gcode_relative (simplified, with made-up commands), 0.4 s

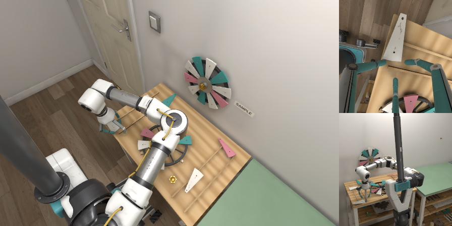R 353 207 26, 17 -4 -99, 95 -24 17, 58, tips 0 -35 199, 30 17 200, -31 18 200. Camera 223 -313 867, 40 39 -83, 71 -71 1

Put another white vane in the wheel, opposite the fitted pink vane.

G91 G1 X-11.9 Y34.0 Z10.9 A7.7 B7.4 C-9.4 S57.7
